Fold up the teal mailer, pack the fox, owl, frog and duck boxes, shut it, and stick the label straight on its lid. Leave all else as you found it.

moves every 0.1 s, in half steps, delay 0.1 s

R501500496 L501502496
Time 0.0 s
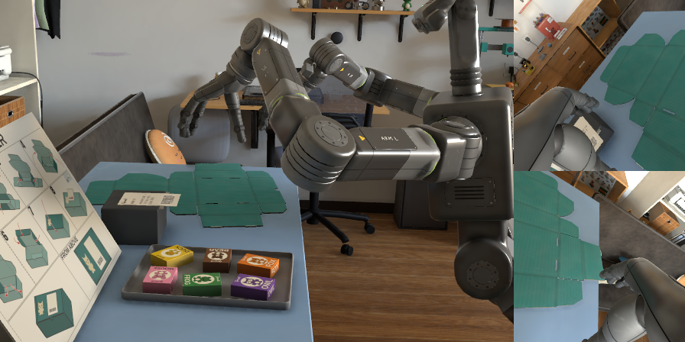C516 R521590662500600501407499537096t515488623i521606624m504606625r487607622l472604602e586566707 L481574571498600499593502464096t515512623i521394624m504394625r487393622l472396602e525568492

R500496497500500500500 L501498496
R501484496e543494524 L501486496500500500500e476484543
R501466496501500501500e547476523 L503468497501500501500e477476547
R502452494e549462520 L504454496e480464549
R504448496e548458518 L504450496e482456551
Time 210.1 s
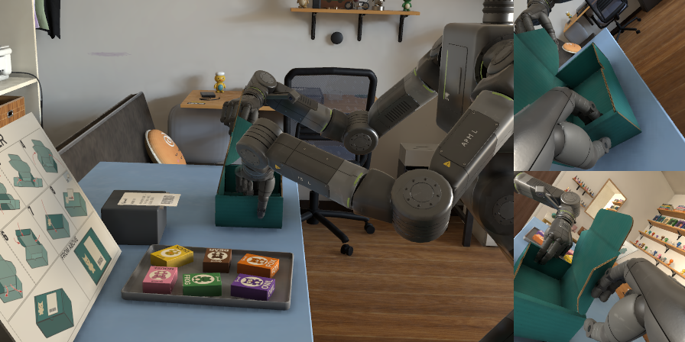C516 R493590626482583447475444421029t515524624i523567625m506570625r490540566l479539559e574593673 L506613565497599516504516401004t516462623i522443624m507442624r489456556l478458551e569588490

R511502467511498496500
Ri501504500
Ri501503501m500503501
R500506494i500502501
Rm501504501
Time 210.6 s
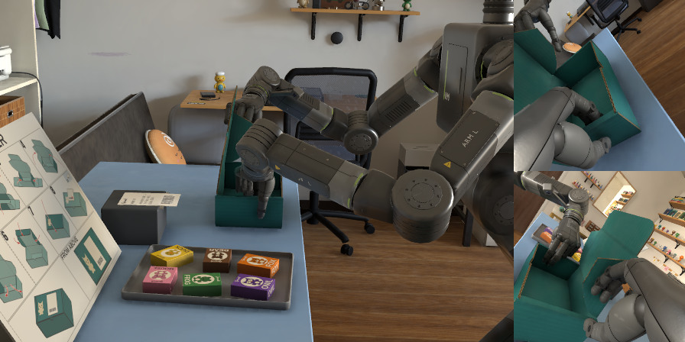C516 R496590622484586452474449418031t515524624i525571625m506568625r490540566l479539559e574593672 L506613564497599516505516401004t516462623i523443624m507442624r489457556l478458551e569588490

hold
hold
R492504515500502500500i500499500m501504501
R485502538501504499500i499498500
R483500552501506499500m500503500
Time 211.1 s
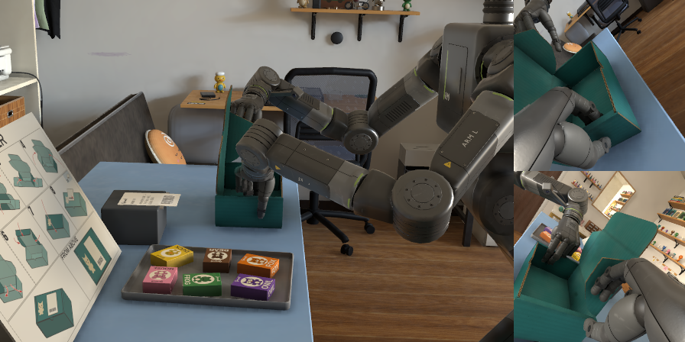C516 R495590624484586452473449418032t515524624i524571626m507571626r490540566l479539559e574593673 L506613564497599516505517401004t516462623i523443624m507442624r489456556l478458551e569588490

R486498552501506499500m500499500 Lt502482493i499508497m499506497
R499500552507502498500 L503520500496500496500t501494498i500503499m500502499
R517500553513498498500m500498500 L503516500494502495500t500501500i500499500m500499500
R545502555521490494500 L504508498493502496500t500501500i500499500m500499500
R566504555526484491500 L503502497493502496500t500501500i500498500m500498500
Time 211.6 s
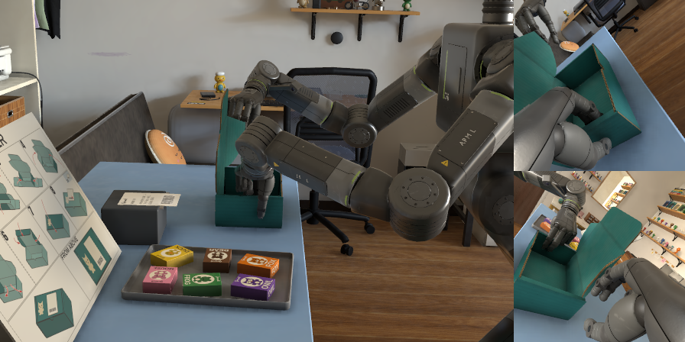C516 R496590638484589457471455416031t515524624i523570626m507571626r490540566l479539559e575589679 L506613565498599513504514401007t516464623i523442625m507441624r489456556l478458551e568587490

R581504556529480491500 L503496497490502496500t500502500i500498500m500498500
R583504552529480491500 L503488497491502498500t500507500i500494500m500494500r500501501l500501501
R556504533521488494500 L503484500493502499500t500511501i500490501m500491501r500500503l500500503
R522502511510494495500 L501488499493502499500m500493501r500501504l500501504
R503502497503498497500 L500494497m500496501r501504505l501502506
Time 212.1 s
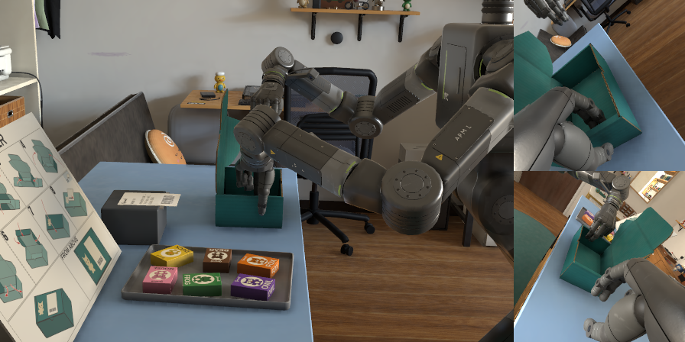C516 R512591651494597476481475405031t515524624i523570626m507570626r490540566l479539559e582585691 L506610565499600506502506400024t516472624i523433625m507433625r489457558l478458553e566585491

L500496497497500500500i501498500r501502505
Lr500501504l500500502
L503500497r500499503l500500502
Lt500501500r500500502
Lr500500502
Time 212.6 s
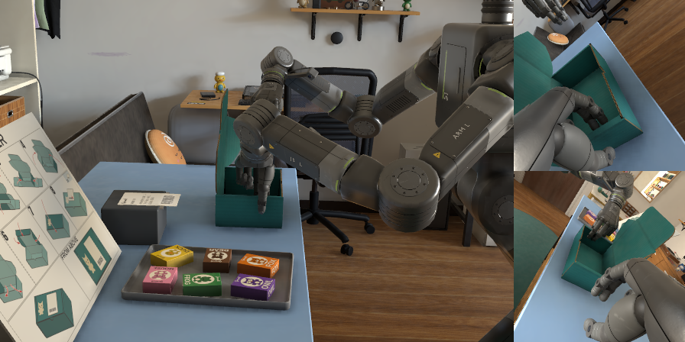C516 R512591651495597476481476405031t515524624i523570626m507570626r490540566l479539559e581585691 L506609565499600504502504400030t515476624i524430626m507431625r490459565l478460558e565584491

Ll501501501
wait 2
R504502496 L504504498
R505502494
L504504496
hold
